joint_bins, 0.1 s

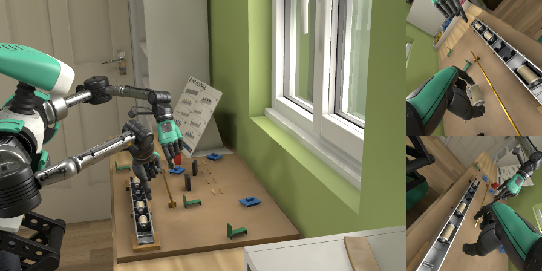R joints 135 81 -108 121 123 -67 -58, 451 -217 139, 16 0 -99, -1 100 0, 43, tips 15 7 125, 15 86 125, 6 44 74, -10 41 66, -21 40 59. L joints 118 44 -96 100 111 -61 -41, 548 67 111, 15 9 -98, -1 100 9, 34, tips 15 -13 124, 15 -78 125, 6 -45 62, -10 -42 56, -22 -42 51. Torso joints 118. Base. Camera 393 -1501 686, 16 94 -30, 98 -18 -4

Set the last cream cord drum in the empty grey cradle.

128 128 128 128 128 128 128 113 128 128 128 128 128 128 128 128 128 128 128 128 128 128 128 131 125 127 141 121 130 146 49 128 128 128 128 128 128 128 128 128 128 128 128 128 128 128 128 128 128 128
